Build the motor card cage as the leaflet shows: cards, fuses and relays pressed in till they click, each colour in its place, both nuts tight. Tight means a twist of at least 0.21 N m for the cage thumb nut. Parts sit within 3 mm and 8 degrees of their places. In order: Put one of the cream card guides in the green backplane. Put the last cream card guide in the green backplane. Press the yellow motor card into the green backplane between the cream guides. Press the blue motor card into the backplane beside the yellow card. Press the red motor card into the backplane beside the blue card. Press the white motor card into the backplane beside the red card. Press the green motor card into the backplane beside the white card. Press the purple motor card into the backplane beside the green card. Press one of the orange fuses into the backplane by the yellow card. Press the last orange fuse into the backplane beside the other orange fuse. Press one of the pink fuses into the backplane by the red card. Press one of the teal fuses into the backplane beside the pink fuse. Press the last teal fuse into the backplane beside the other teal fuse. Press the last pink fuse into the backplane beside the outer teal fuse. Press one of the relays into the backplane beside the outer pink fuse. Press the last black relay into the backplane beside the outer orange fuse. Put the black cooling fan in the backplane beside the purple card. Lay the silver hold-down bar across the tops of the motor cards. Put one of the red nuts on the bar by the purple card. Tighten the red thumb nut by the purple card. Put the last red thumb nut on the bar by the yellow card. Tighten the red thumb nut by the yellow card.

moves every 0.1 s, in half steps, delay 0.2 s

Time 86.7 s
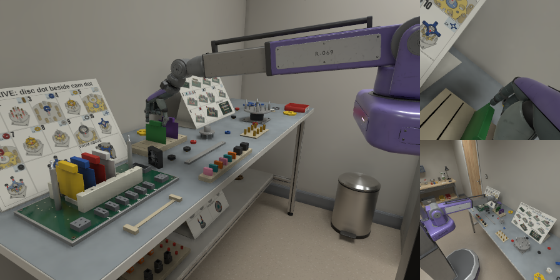C518 R449571520498600497414500551039t515509622i515590622m507536586r492531578l482533570e498517500

Ri500491500
Rt500501500i500493500
Rt500502500i500494500
Rt500501500i500497500
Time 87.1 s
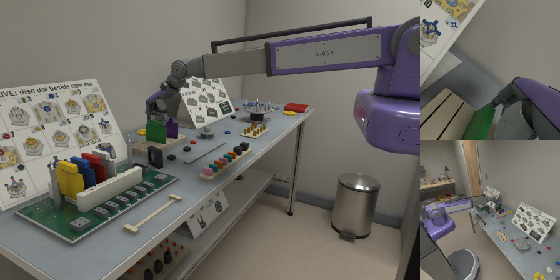C518 R449571521498600497414500551033t515510622i515579623m507536586r492531578l482533570e498517500

Rt500508500i500491500m500499498r500499497l501499498
Rt500514499i501484499m500498496r500499496l501499496
Rt501516498i502482498m500498496r500499496l502499496
R502494500t501519497i502479497m500498496r500499496l502499496
R502478500t501520496i502479497m500498496r500499496l502500496
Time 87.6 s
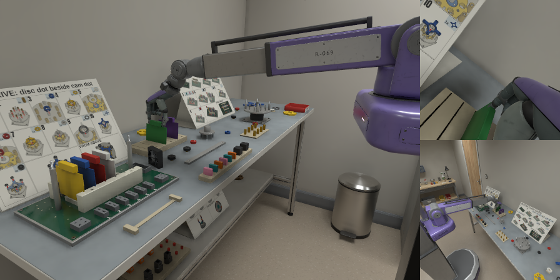C518 R449571521498600497414500551031t515511622i515577623m507535584r492531576l482532568e498517500

R502456498m500499496r500499496l501499496
R501432492m500499496r500499496l501499496
R498418482i503478497m500499496r500499496l500499496
R493424459m500499496r500499496
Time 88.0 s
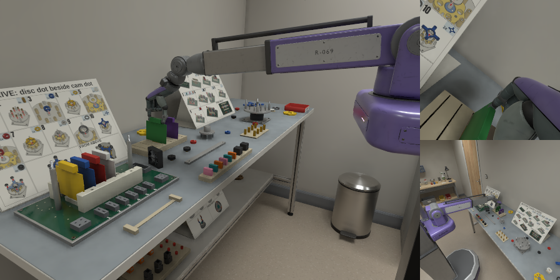C518 R449565520498600497414500551028t515512622i515577623m507533579r492529572l484531562e498510499

R488442434m500499496r500499496
R482452407500498498500m500500496r500500496l500501498
R478458390
R477462384500500498500
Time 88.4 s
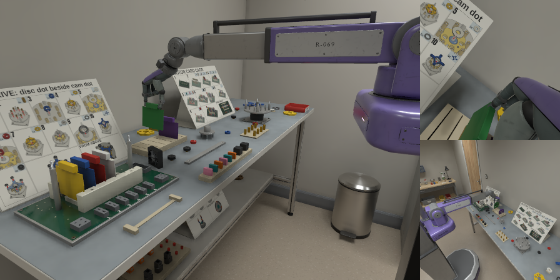C518 R446550509498600497414500551027t515512622i515577623m507532574r492528567l483530559e496498487

R479462382500500498500m500500498r500500497
R479462384500498498500
R477462384
R477462382
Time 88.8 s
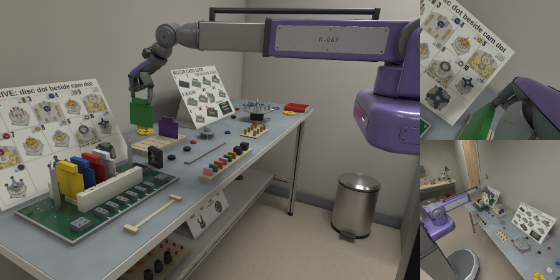C518 R441542484500600498413501550028t515512622i515577623m507532571r492528565l483531557e491491466

R479460384500500498500
R482464393
R482470405500498498500
R486486424
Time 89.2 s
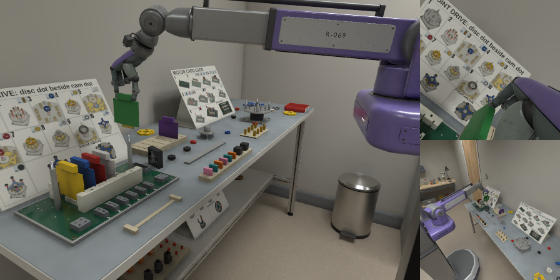C518 R436535461501600499413501550028t515512622i515577623m507532570r492528564l483531557e487486449

R490510440
R493546457
R496576469
R498592482
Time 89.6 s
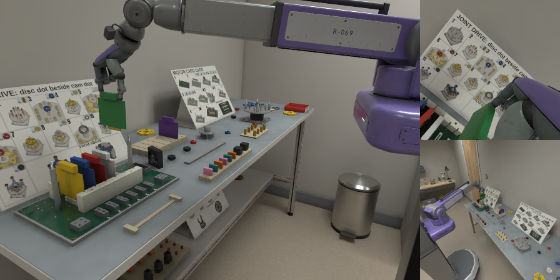C518 R433533443502600499413502549028t515512622i515577623m507532570r492528564l483531557e483484434

R501592492
R502572498
R502548500
R502522500
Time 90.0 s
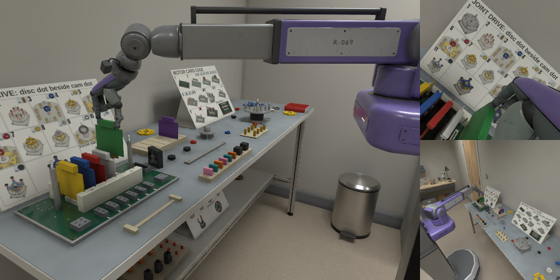C518 R432552438502600499413502549028t515512622i515577623m507532570r492528564l483531557e482500430

hold
hold
hold
hold
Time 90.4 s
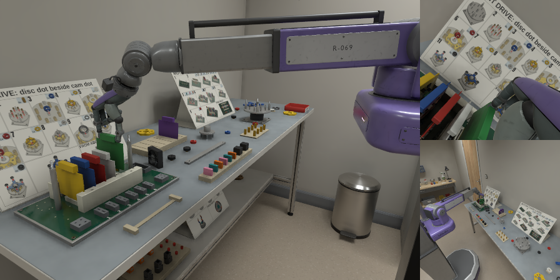C518 R431559438502600499413502549028t515512622i515577623m507532570r492528564l483531557e482506430

R504498502
hold
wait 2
R502496502502502498500
R500498502504504499500
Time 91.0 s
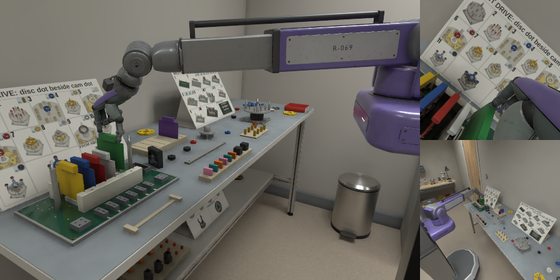C518 R432559438502600499413502549028t515512622i515577623m507532570r492528564l483531557e482506430

R500502500502504498500
R502506500
R504508502
R504508502
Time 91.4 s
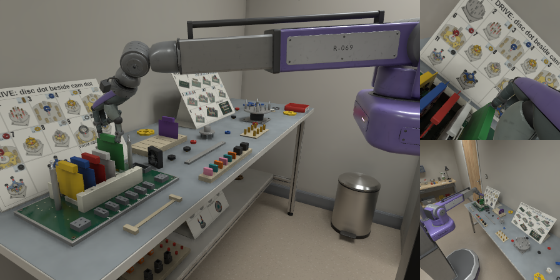C518 R431560438503600500414502551028t515512622i515577623m507532570r492528564l483531557e481507429

R502504500
R502500500
hold
hold
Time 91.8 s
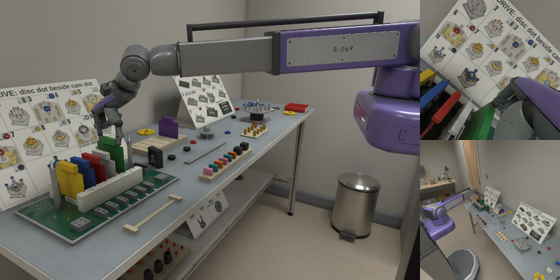C518 R431562438503600500414502551028t515512622i515577623m507532570r492528564l483531557e481508429

R502510502
R502520502
R502524500
R502522500
R502516500
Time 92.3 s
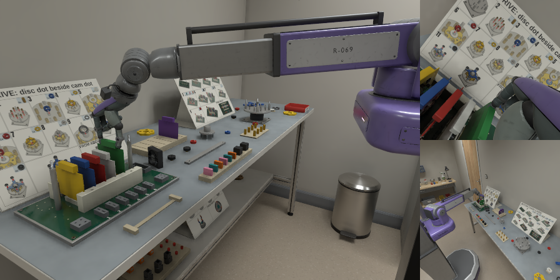C518 R431564439503600500414502551028t515512622i515577623m507532570r492528564l483531557e481510429

R504512502
R504510502
R502510500
R502514500
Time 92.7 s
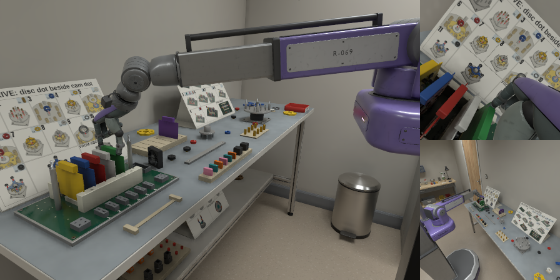C518 R431568438503600501414502551028t515512622i515577623m507532570r492528564l483531557e481514429

R502518502
hold
hold
R502514502t500514498i501483498
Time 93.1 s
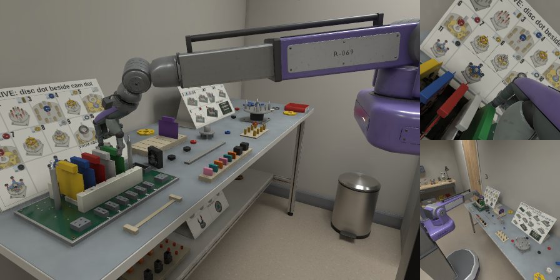C518 R432569438503600500414502551027t515513622i515578623m507532570r492528564l483531557e481515429

R502512502t500505500i500494500r500500499
R502508502t500499500i500501500r500500499
R502506502r499500500
R502504502t500499500r499500500
R502498502t500498500i500501500r500500499
R502480502t500496500i500503500r500500499
R501456504t500493499i500508499m500501505r500500503l500500503
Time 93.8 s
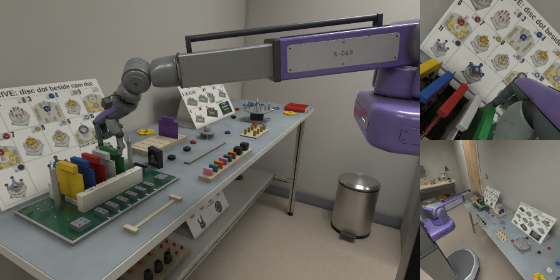C518 R432569438503600500414502551030t515511622i515580623m507532570r492528565l483531557e481514429

R504438513t500492500i500509499m500502510l500500505
R509432525t500496500i500507499m500502511r499502508l500501510
R516448548m499503510r499501506l500501506
R523470574i500502500m499502507
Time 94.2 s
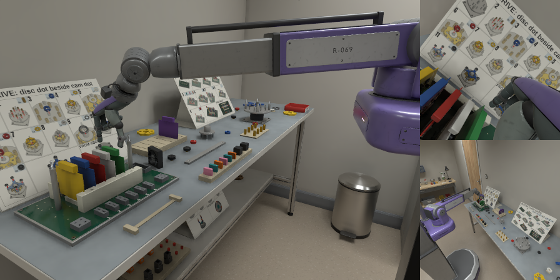C518 R432561439503600501414502551041t515504622i515587623m507533575r492528567l483531559e481508430

R528488598500500502500r500501503l500501502
R534498615m500501502r500501503l500501503
R537502624r500501503
R535502623r500501502l500500504
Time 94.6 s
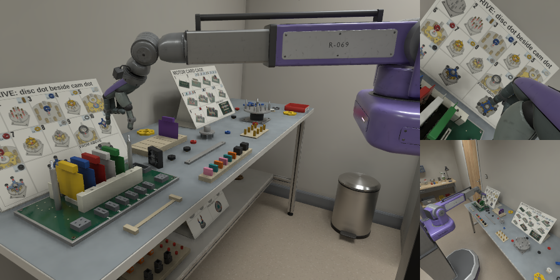C518 R436554454502600500414502551045t515503622i515591622m506535586r491530574l482532565e486502442

R535502623l500500502
R537502624500500502500r500501501l500500502
R537502622l500500502
R537502624
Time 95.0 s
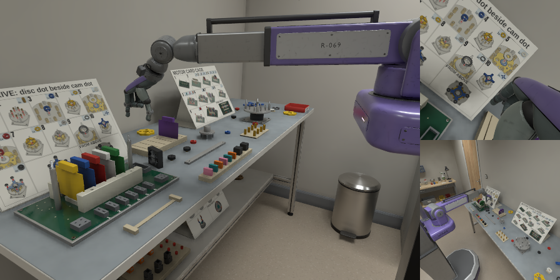C518 R443555481502600500414502551045t515503622i515591622m506536586r491531578l482532569e493502465

R537502624
R537502622502500502500
R535502619
R532504613
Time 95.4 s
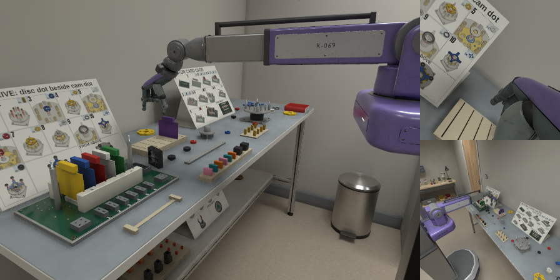C518 R451556508502600499414502551045t515503622i515591622m506536586r491532578l482532570e499503488

R526512592
R522522567
R513532540
R506534517
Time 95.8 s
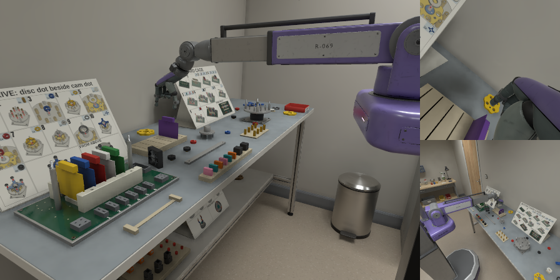C518 R457557532500600499414501550045t515503622i515591622m506536586r491532578l482532570e504505508

R504522502
hold
hold
hold
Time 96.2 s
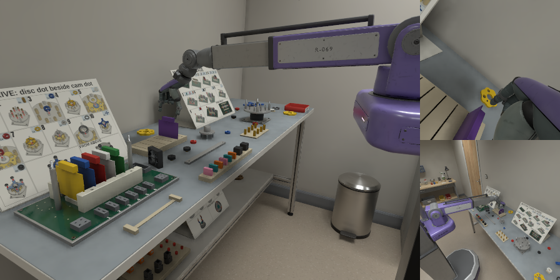C518 R459564538501600500414501551045t515503622i515591622m506536586r491532578l482532570e506511513

hold
hold
hold
R500498498
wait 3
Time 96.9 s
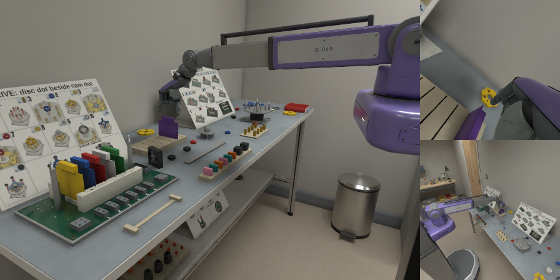C518 R459564537501600500414501551045t515503622i515591622m506536586r491532578l482532570e505511513

R502510500498500504500t500503500i500497501
R502524500495500505500t500505500i500495501
R502528500496500503500i500495501
R502524498t500503500i500495501
R502516498498500502500t500502500i500494500
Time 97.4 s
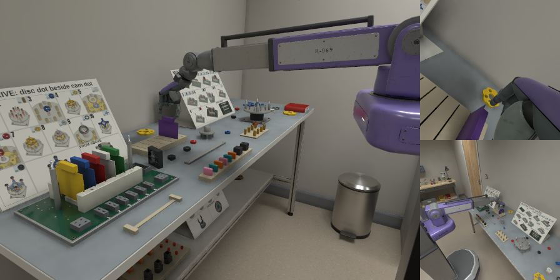C518 R459567537499600498414500551042t515505622i515588622m506536586r491532578l482532570e506513513

R502510500i500495500
R502504500t500502500i500495500
Rt500502500i500494500
Rt500503500i500493500
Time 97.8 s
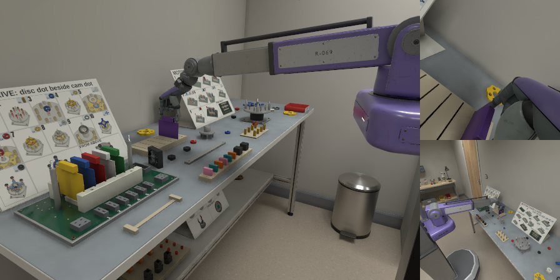C518 R459571537498600496414500551035t515509622i515581623m506536586r491532578l482532570e506517514

Ri500499500
Rt500506499i500494500m500500499r500499498l500500499
Rt501513498i501487499m500498496r500499496l501500497
Rt501516497i502481498m500498496l502499496
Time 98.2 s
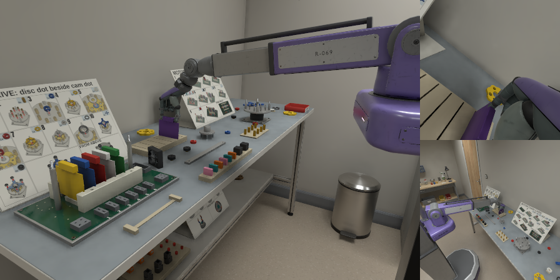C518 R459571537498600496414500551032t515510622i515579623m506536586r491532578l482532570e506517514

Rt501515498i502481498m500498496r500499496l502500496
Rt501516497i502480497m500498496r500499496l502500496
R502494500m500499496r500499496l501499496
R502476500i501481498m500499496r500499496l501499496
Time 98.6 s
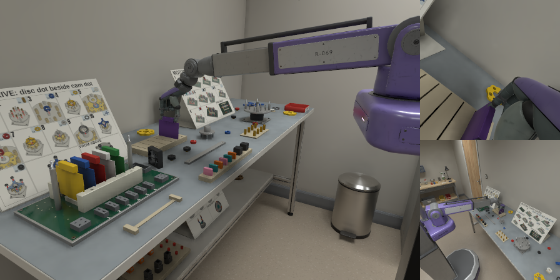C518 R459571537498600496414500551029t515513622i516578623m506534582r492531574l483531565e506517514

R502452500m500499496r500499496l500499496
R502422500m500499496r500499496
R502398500m501499496r500499496l500500498
R502384500t500516497m501499496r500499496l501501498
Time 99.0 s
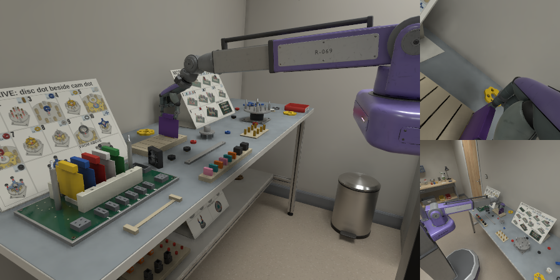C518 R459566537498600496414500551028t515513622i515578623m506533577r492529570l484530561e507513514

R502386498
R502406498m500500497r500500496l500501499
R500430500
R500464500
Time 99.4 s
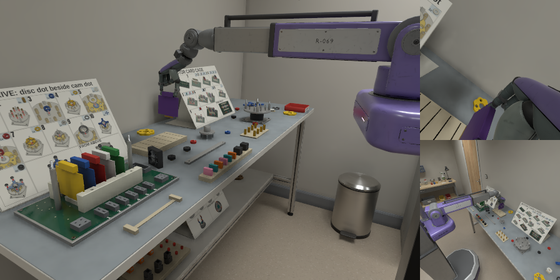C518 R459543537497600497414500551027t515513622i515578623m507531573r492528567l484531558e507493514

R502486500
hold
hold
hold
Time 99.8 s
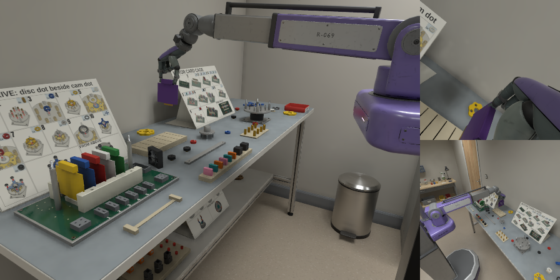C518 R458534537498600496414500551027t515513622i515578623m507532571r492528565l483531557e507485514

hold
B500502500
B499509500
B497520500
B495530500
B493540499
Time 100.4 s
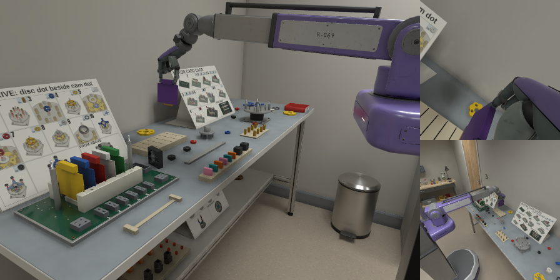C518 R458534536498600496414500551027t515513622i515578623m507532571r492528565l483531557e506485512

B492547499
B491555500
B491560500
B490563499
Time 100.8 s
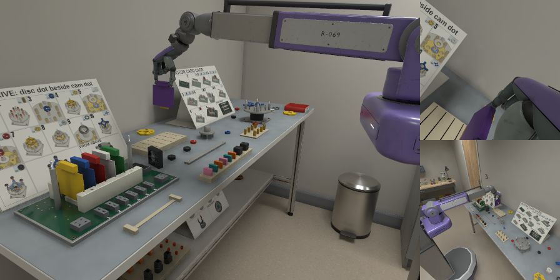C518 R456534519498600496414500551027t515513622i515578623m507532571r492528565l483531557e504485496

B490564499
B490565500
Rt499516497i503480498m500501499r500501498 B490564500
B490561499
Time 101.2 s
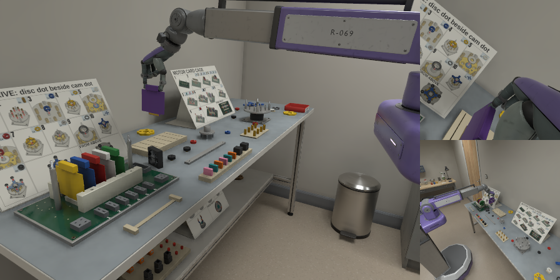C518 R450534488498600496414500551027t515513622i515578623m507532571r492528565l483531557e498485462

B491554499
B492548500
B493540500
B495530500
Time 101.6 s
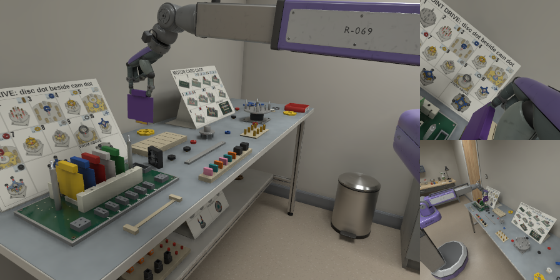C518 R447534465498600497414500551027t513513622i516578623m507533570r492529564l483531557e495485442

Rt502516497 B497520500
B499510500
hold
hold
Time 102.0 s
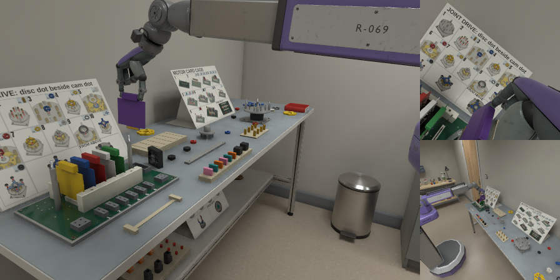C518 R444534451498600497414500551027t513513622i516578623m507533570r492529564l483531557e492485429

R502498500
hold
hold
hold
